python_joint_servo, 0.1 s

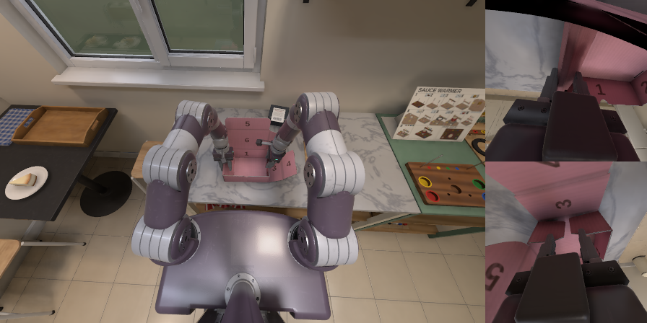R joints -4 46 25 89 31 20 65, 463 -119 88, 3 18 -98, -100 0 -3, 47. L joints -9 55 26 74 12 40 0, 435 100 61, -26 -9 -96, 3 -100 9, 32. Torso joints 781. Base. Camera 8 3 860, 50 1 -86, 3 -100 0
right.servo_j([-0.075, 0.802, 0.443, 1.560, 0.543, 0.342, 1.132])
right.gripper.move(0.047)
left.servo_j([-0.159, 0.953, 0.462, 1.288, 0.203, 0.697, 0.001])
left.gripper.move(0.032)
torso.move(0.781)
base.move(0.000, 0.000, 0.000)

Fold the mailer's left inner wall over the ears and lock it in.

right.servo_j([-0.076, 0.823, 0.440, 1.548, 0.534, 0.340, 1.143])
right.gripper.move(0.048)
left.servo_j([-0.195, 1.045, 0.427, 1.227, 0.096, 0.795, 0.119])
